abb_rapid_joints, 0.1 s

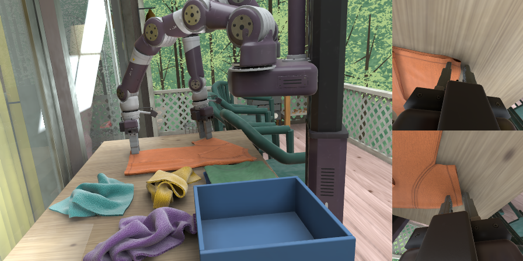R joints -12 34 56 94 8 1 -53, 300 -136 21, -8 -2 -100, 84 -53 -6, 30. L joints -17 72 16 55 -3 39 44, 533 52 18, -3 5 -100, 40 -91 -5, 30. Torso joints 795. Base. Camera -37 1046 373, 29 -92 -26, -96 -28 -8
T_ROB_R: MoveAbsJ [-12.2,34.1,55.9,93.9,8.0,0.8,-53.5], vmax, fine, tool0;
T_ROB_R: g_MoveTo 30.5;
T_ROB_L: MoveAbsJ [-17.1,72.3,16.2,54.9,-3.3,38.9,43.6], vmax, fine, tool0;
T_ROB_L: g_MoveTo 30.4;
Set_torso [795.2];
Set_base [0.0,0.0,0.0];

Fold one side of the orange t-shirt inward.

T_ROB_R: MoveAbsJ [-12.2,34.5,55.7,93.9,7.9,0.7,-53.4], vmax, fine, tool0;
T_ROB_L: MoveAbsJ [-17.1,72.3,16.2,54.9,-3.3,38.8,43.6], vmax, fine, tool0;
